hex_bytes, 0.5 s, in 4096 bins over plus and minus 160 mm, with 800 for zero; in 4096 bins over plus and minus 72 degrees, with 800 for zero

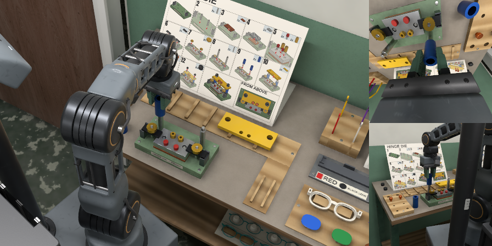R -51 1002 869, 0 100 0, -87 0 49, 26. Base. Camera 1152, 1 78 62, 100 -1 0

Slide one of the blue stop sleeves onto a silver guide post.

7FD802868800800800FFF800800800
